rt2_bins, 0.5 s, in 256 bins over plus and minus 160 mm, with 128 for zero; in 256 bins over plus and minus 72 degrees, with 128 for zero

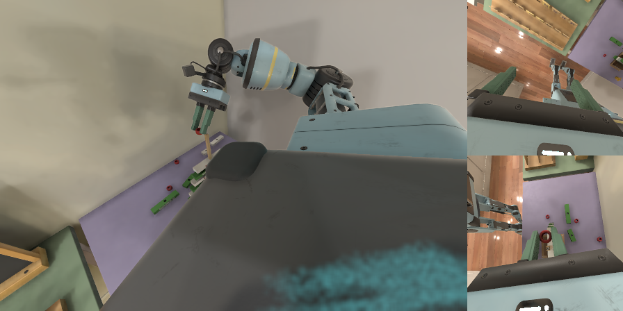R 390 -377 346, 7 61 -79, 99 -10 0, 24. L 372 344 609, 0 0 -100, 0 -100 0, 110. Base. Head -63 45. Camera 115 -72 623, 32 -63 -71, -89 -46 0

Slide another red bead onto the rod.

0 126 119 127 128 128 128 228 128 128 128 128 128 128 0 128 128 128 128 128
